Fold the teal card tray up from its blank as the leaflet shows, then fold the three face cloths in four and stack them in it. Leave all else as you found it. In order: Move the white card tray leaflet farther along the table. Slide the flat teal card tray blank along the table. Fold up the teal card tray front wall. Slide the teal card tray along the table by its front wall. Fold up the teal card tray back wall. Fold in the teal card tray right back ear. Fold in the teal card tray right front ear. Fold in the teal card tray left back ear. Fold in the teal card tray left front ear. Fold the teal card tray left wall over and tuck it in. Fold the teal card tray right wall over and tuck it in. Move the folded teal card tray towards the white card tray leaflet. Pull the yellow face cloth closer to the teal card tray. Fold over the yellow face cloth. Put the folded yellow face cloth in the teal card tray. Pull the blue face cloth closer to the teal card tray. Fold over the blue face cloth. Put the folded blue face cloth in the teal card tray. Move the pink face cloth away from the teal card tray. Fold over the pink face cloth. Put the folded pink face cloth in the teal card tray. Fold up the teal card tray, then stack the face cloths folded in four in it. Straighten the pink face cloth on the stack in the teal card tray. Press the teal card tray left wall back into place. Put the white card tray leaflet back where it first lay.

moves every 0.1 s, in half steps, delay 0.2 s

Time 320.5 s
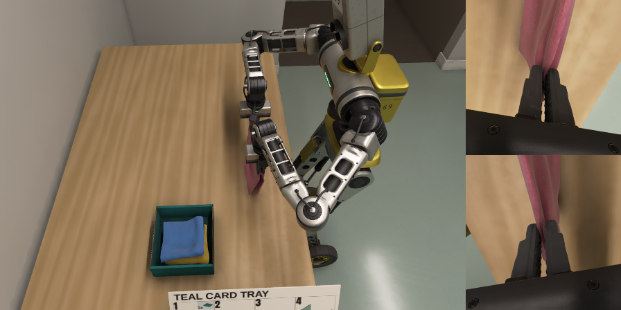C552 R524745479500600500400500491007e522698551 L529745428500600500600500510005e558704363

R506494501500500500500
hold
L500500500
hold
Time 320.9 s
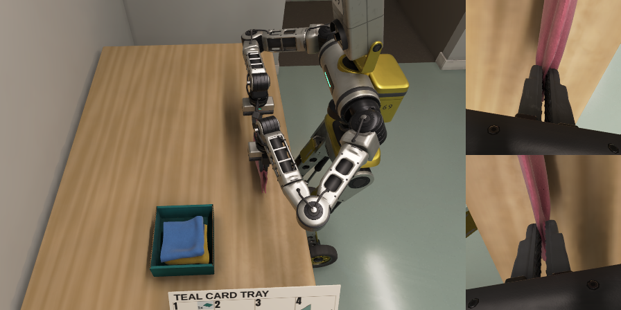C552 R526743479500600500400500491007e522698551 L530743428500600500600500510005e558703363

hold
hold
hold
R499500502
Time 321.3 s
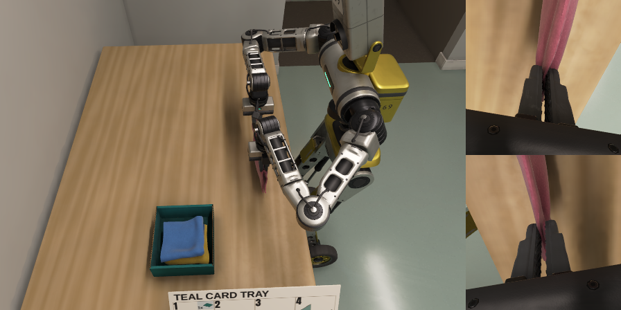C552 R526743479500600500400500491007e522698551 L530743428501600500600499510005e557703363

hold
hold
hold
hold
